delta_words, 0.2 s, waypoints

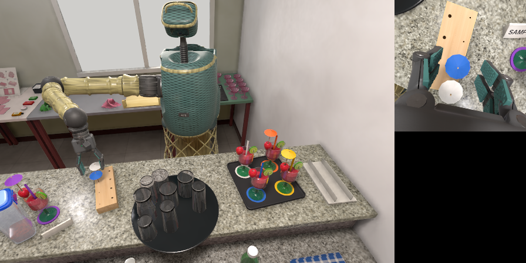R -483 720 681, 12 94 -31, -93 0 -36, 70. Base. Camera 1954, -2 61 79, 100 2 0

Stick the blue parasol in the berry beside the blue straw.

R right 1 down 10 away 1 B500500500
